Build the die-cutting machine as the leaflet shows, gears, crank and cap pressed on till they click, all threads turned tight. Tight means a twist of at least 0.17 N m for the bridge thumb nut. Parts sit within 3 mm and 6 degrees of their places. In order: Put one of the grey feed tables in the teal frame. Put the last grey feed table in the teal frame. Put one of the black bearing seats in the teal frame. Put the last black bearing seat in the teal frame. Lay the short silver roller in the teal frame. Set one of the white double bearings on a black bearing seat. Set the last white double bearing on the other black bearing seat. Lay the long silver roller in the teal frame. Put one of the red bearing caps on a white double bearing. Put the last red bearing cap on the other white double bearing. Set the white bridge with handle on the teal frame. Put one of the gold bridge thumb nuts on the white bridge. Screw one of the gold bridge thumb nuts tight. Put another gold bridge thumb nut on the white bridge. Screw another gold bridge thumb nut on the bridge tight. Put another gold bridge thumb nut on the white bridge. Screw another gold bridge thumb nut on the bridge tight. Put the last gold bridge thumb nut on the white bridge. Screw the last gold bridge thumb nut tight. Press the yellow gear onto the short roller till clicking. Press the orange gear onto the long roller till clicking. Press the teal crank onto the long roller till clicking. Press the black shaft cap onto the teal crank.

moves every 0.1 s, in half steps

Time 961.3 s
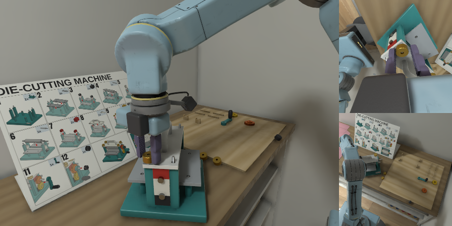C519 R490551330500600499417501555030e565471341

R506500511499400501500e507510535
R503500511499398501500e503514540
R500500514500400500500
R500500511500398500500
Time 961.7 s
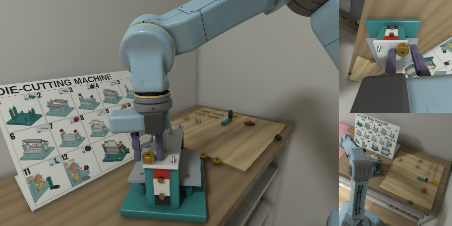C519 R491551333500600500402500481030e566473348

R496500510499404501500
R493500507499420501500
R493500504500442500500
R496500501500472500500
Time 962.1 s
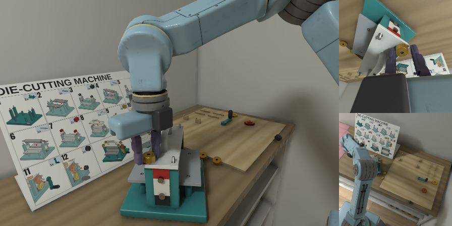C519 R490551334500600499425500433030e566477354

hold
hold
hold
R500500497500528500489
R503500494500558500500
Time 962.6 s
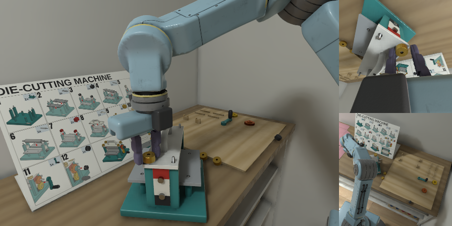C519 R490551334500600499420500440030e566476353

R503500491501578499500e501490479
R501500490501594499500
R501500490500600500500
R499500490500602500495
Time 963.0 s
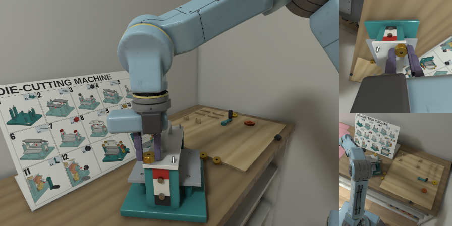C519 R490551332500600499400500503023e566473347

R497500492500602500500
R494500492501604499500
R493500493500606497500
R491500494500608497500
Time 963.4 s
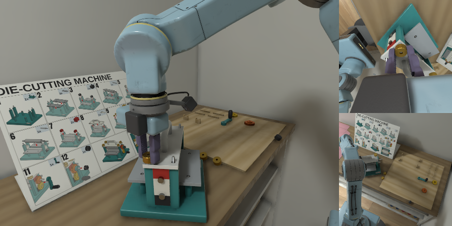C519 R489551330500600499432501573022e565471340

R490500496501606499500
R490502499501606499500e490498482
R489502500501608499500
R489502503501606499500
